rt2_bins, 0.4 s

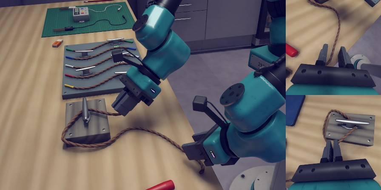R 818 25 918, 77 3 -64, 6 -100 2, 6. L 714 209 889, 31 -73 -61, -92 -40 1, 32. Camera 1045 661 1383, -35 -77 -54, -90 43 -3

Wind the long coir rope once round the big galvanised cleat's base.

0 128 128 128 128 128 128 255 129 128 115 128 128 128 168
